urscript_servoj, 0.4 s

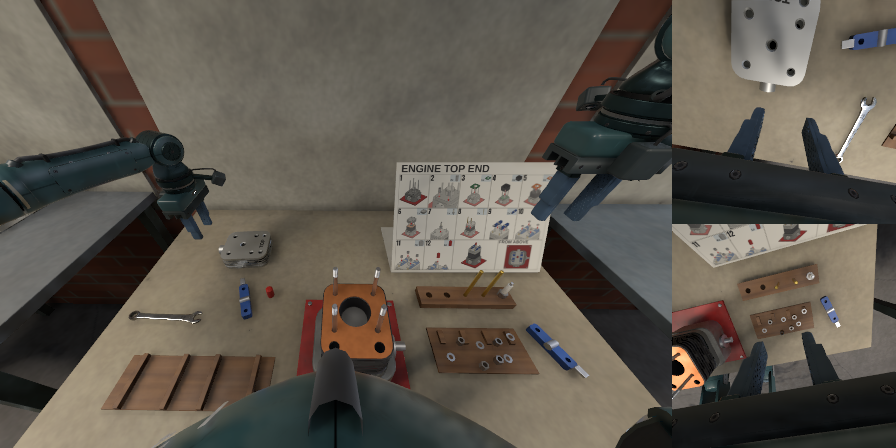R joints 125 70 -100 111 -70 107 -137, 377 -333 320, 0 0 -100, -1 -100 0, 41. L joints 93 50 -98 76 94 -85 115, 541 344 138, -1 0 -100, -100 1 1, 44. Torso joints 350. Base. Head 0 41. Camera 113 0 525, 75 0 -66, 0 -100 0
servoj([2.1832, 1.2181, -1.7464, 1.9317, -1.2251, 1.8657, -2.3865]) # right
rq_move(161) # right
servoj([1.6253, 0.8738, -1.7184, 1.3206, 1.6354, -1.4810, 2.0055]) # left
rq_move(154) # left
set_torso([0.350])
set_base([0.000, 0.000, 0.0000])
set_head([-0.0014, 0.7194])

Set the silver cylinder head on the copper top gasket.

servoj([2.1833, 1.2188, -1.7465, 1.9329, -1.2250, 1.8654, -2.3860]) # right
rq_move(160) # right
servoj([1.4945, 0.7865, -1.7201, 1.1641, 1.5953, -1.3629, 2.0050]) # left
